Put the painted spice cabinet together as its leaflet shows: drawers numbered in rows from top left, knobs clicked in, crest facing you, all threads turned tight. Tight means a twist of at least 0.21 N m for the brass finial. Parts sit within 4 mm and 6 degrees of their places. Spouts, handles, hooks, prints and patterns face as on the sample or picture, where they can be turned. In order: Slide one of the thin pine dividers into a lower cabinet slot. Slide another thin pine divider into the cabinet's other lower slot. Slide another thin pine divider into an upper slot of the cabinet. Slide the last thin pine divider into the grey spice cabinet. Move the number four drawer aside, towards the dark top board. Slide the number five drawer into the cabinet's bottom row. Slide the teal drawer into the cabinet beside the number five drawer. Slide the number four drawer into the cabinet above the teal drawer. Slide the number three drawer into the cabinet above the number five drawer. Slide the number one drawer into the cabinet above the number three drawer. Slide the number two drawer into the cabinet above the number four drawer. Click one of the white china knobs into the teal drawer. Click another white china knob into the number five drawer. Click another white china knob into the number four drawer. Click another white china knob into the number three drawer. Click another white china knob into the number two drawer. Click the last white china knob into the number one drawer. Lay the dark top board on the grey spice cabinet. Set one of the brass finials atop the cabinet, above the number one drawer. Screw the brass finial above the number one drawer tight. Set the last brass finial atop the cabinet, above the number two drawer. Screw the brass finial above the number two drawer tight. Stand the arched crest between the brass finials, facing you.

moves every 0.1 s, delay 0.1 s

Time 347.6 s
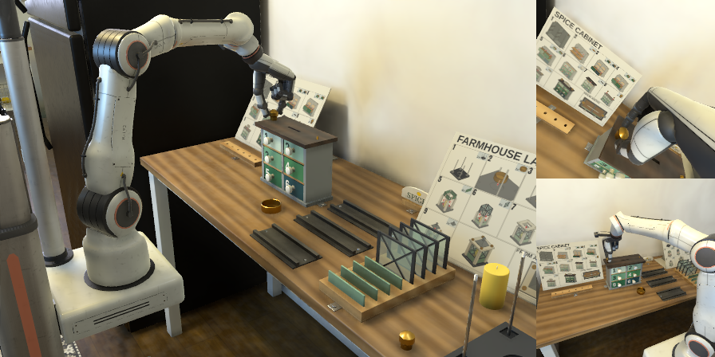C523 R503616658500600500585500553015t521541676i522592678m509563599r486558588l469557579e417552552

Rt483506500i516494500
Rt484509500i515491500
Rt492510499i507491499
Rt503512499i499489498
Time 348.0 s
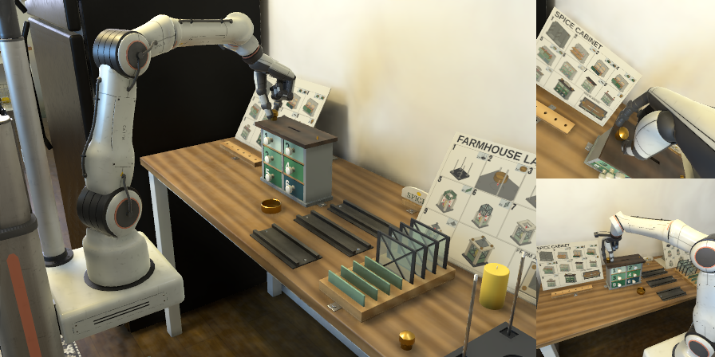C523 R503616658500600500585500553007t502546677i541586679m509563599r486558588l469557579e417552552

Rt510514498i494487496
Rt511513498i493487496
Rt512508499i494491497
Rt513508499i494491497
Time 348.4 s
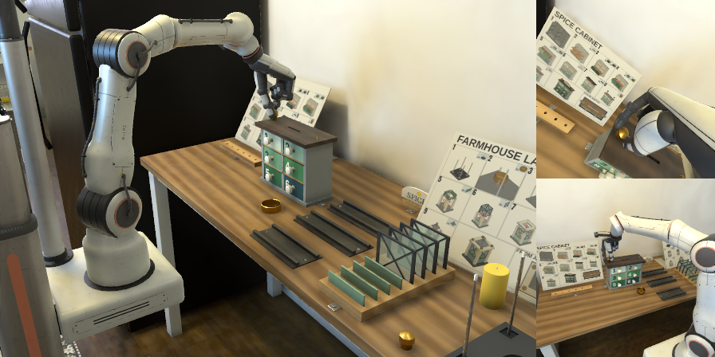C523 R502616658500600500585500553000t504552676i538581678m509563599r486558588l469557579e417552552

Rt514508498i494491496
Rt514509498i493491496
Rt515510496i492490495
Rt515512496i492489495
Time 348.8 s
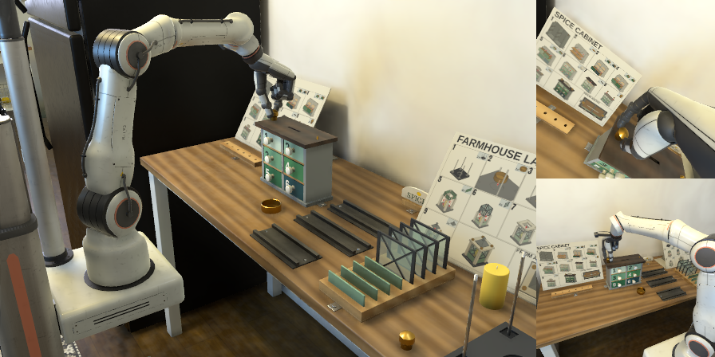C523 R503616658500600500585500553005t510547677i533585679m509563599r486558588l469557579e417552552

Rt514513495i494488495
Rt512515496i496486496
Ri498486496
Rt502498500i497502500
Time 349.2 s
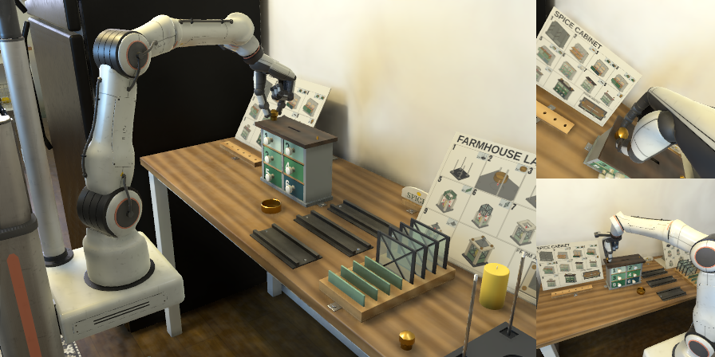C523 R503617658500600500585500553010t519544676i524589678m509563599r486558588l469557579e417552552

Rt500495500i499505500
Rt498495500i502504500
Rt491498500i508501500
Rt485504500i514496500
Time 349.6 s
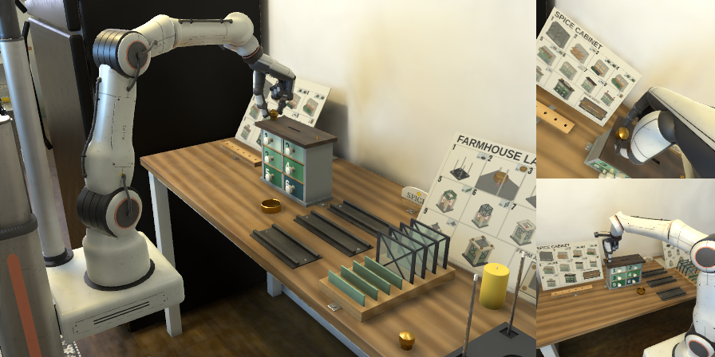C523 R503616658500600500585500553017t520540677i524593678m509563599r486558588l469557579e417552552

Rt483509500i516492500
Rt489510499i511491499
Rt498511499i502490498
Rt507513499i495487497
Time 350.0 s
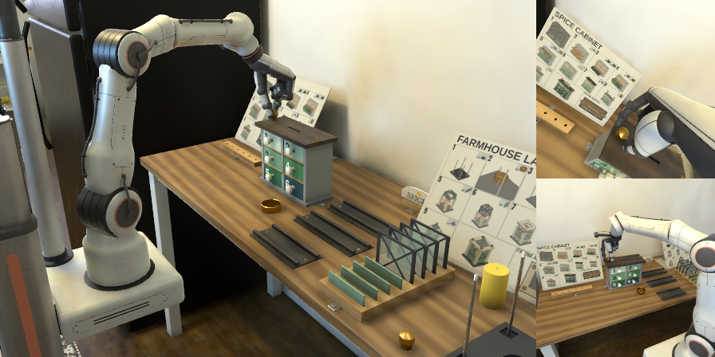C523 R503616658500600500585500553006t502547677i541586678m509563599r486558588l469557579e417552552

Rt511514498i492486496
Rt512509499i494491497
R500500499t513508499
Rt514508499i495492497
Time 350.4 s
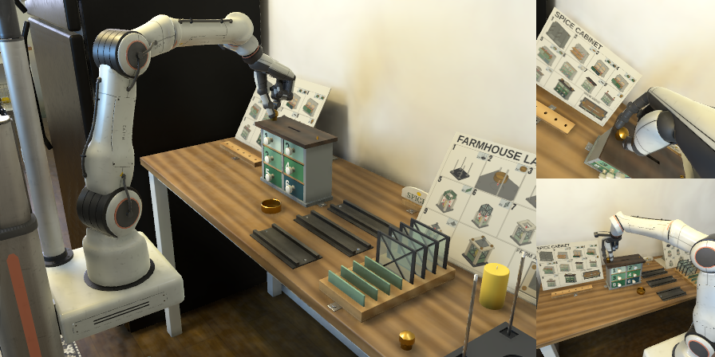C523 R502616658500600500585500553000t503552676i537581678m509563599r486558588l469557579e417552552

Rt514509497i493491496
Rt515510497i492491496
Rt515511496i493490495
Rt514513496i494488496
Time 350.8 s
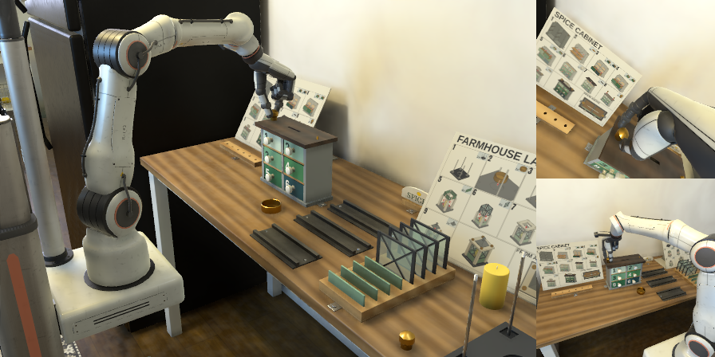C523 R503616659500600500585500553006t510547677i532585678m509563599r486558588l469557579e417552552

Rt513515495i495487495
Ri496486496
Rt503499499i496501500
Rt501496499i499504500
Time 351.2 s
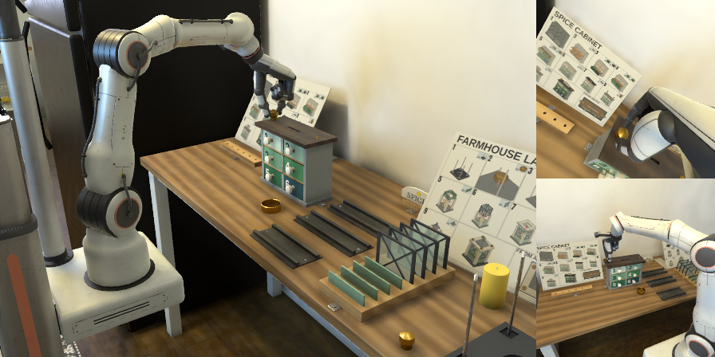C523 R503616658500600500585500553011t521544677i522589678m509563599r486558588l469557579e417552552

Rt499496500i500505500
Rt494497500i505502500
Rt487502500i512498500
Rt483507500i517493500
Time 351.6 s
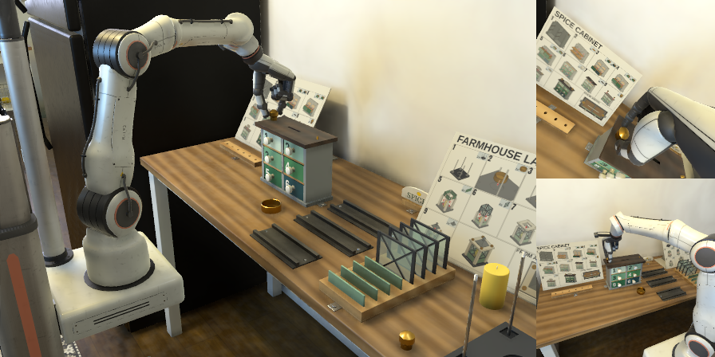C523 R503617658500600500585500553017t517540676i525593678m509563599r486558588l469557579e417552552

Rt485509500i514491500
Rt494510500i505491499
Rt504512499i497489497
Rt511514498i493486496
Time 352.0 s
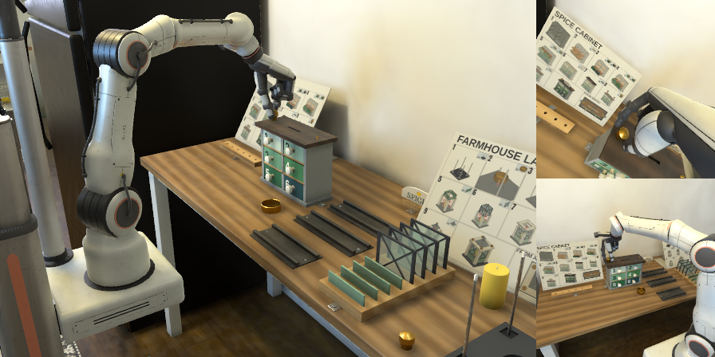C523 R503617658500600500585500553001t501550676i540583678m509563599r486558588l469557579e417552552

Rt513509499i494490497
Rt513508499
Rt513508499i495492497
Rt513509498i494491496
